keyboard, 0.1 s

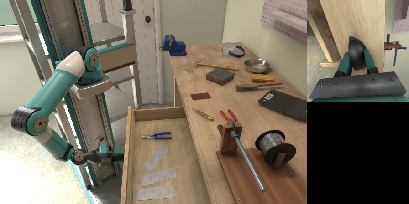R -188 757 699, 95 21 24, 21 -98 1, 33. Camera 804, -3 56 83, 100 6 0

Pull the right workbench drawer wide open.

> x33
